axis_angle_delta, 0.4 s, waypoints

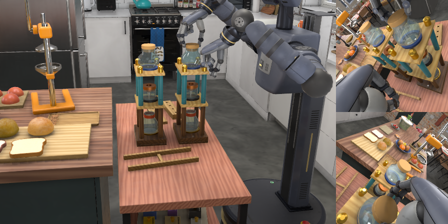R 501 133 394, 2 7 -100, 100 2 2, 44, tips 16 16 124, 25 77 125, 6 72 125, -10 43 56, -22 42 51. L 466 319 323, 0 0 -100, -76 65 0, 0, tips 13 -39 125, 18 -50 125, 6 -43 73, -10 -40 65, -21 -39 59. Base. Camera 865 1621 699, -17 -92 -36, -98 18 0

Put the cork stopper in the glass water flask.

right position: 0.0 0.2 0.1; rotation: -0.79 0.52 0.33 0.6; gripper: 2.9; thumb: 0.5 4.5 -1.6; index: -0.4 -2.5 -0.6; middle: -0.1 -2.2 -0.8; ring: 0.0 0.0 0.0; little: 0.0 0.0 0.0
left position: 0.2 0.1 -0.1; rotation: -0.28 0.96 -0.01 0.1; thumb: 0.1 -0.3 -0.1; index: -0.1 -0.3 0.0; middle: 0.0 0.0 0.0; ring: 0.0 0.0 -0.1; little: 0.1 0.0 -0.1
